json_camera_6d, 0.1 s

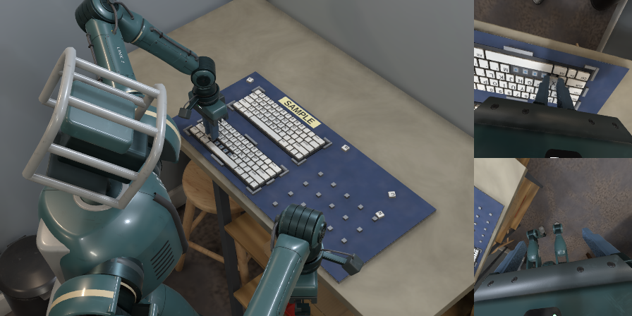R 116 249 1280, 7 68 73, -5 73 -68, 110. L -67 -70 1940, 8 69 72, -61 -54 58, 15. Base. Camera 1395, -7 -69 -72
{"right": {"position": [0.116, 0.249, 1.280], "rotation": [0.996, -0.016, -0.083, -0.046, 0.728, -0.684], "gripper": 0.110}, "left": {"position": [-0.067, -0.070, 1.940], "rotation": [-0.788, 0.487, -0.376, -0.610, -0.541, 0.578], "gripper": 0.015}, "base": [0.000, 0.000, 0.000]}

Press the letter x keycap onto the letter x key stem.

{"right": {"position": [0.116, 0.249, 1.280], "rotation": [0.996, -0.016, -0.084, -0.046, 0.728, -0.684], "gripper": 0.110}, "left": {"position": [-0.068, -0.069, 1.940], "rotation": [-0.788, 0.486, -0.377, -0.611, -0.542, 0.577], "gripper": 0.011}, "base": [0.000, 0.000, 0.000]}
